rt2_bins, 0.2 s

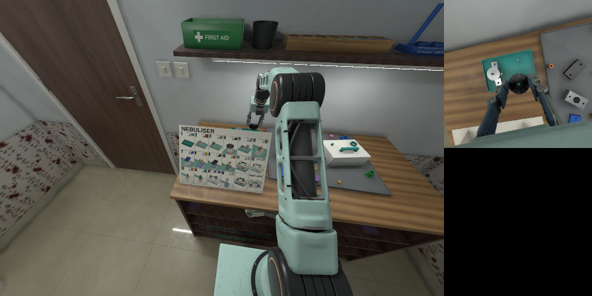R 733 52 152, 27 2 -96, 5 -100 0, 48. Base. Camera -1 146 682, 69 9 -72, 13 -99 0

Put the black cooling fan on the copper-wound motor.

0 143 162 121 127 128 139 184 128 128 128
